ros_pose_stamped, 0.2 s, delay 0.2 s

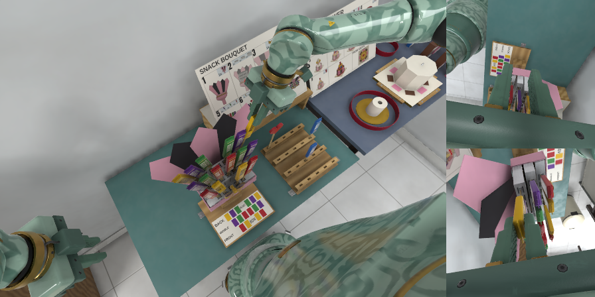R 429 -129 388, 0 36 -93, -100 -1 -1, 12. L 358 312 437, 1 -18 -98, 100 -1 1, 22. Base. Camera 190 105 905, 38 -21 -90, -58 -82 -5
right_pose: {position: {x: 0.4290, y: -0.1286, z: 0.3881}, orientation: {x: -0.699, y: 0.691, z: 0.128, w: 0.131}}
right_gripper: {position: 0.0115}
left_pose: {position: {x: 0.3583, y: 0.3121, z: 0.4368}, orientation: {x: 0.708, y: 0.700, z: -0.060, w: 0.069}}
left_gripper: {position: 0.0216}
base: {forward: 0.0000, left: 0.0000, turn_left: 0.000}

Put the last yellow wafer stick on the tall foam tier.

right_pose: {position: {x: 0.4299, y: -0.1183, z: 0.3595}, orientation: {x: -0.699, y: 0.692, z: 0.128, w: 0.131}}
right_gripper: {position: 0.0094}
left_pose: {position: {x: 0.3585, y: 0.3124, z: 0.4366}, orientation: {x: 0.708, y: 0.700, z: -0.060, w: 0.070}}
base: {forward: 0.0000, left: 0.0001, turn_left: 0.000}
